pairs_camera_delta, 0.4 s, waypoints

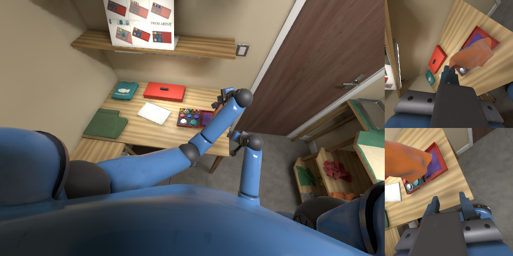R 250 58 792, -10 -3 99, 88 47 10, 50. L 157 -168 720, -19 -23 96, 19 95 26, 2. Base. Camera 936, 0 -51 -86

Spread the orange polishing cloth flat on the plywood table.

R: position x=-25 y=+13 z=+3 rotation rx=+1.7 ry=+10.6 rz=-7.2 | L: position x=+2 y=+13 z=-1 rotation rx=+0.1 ry=-3.8 rz=-6.3 grip=-2 | base forward=+0 left=+0 turn_left=+0.0
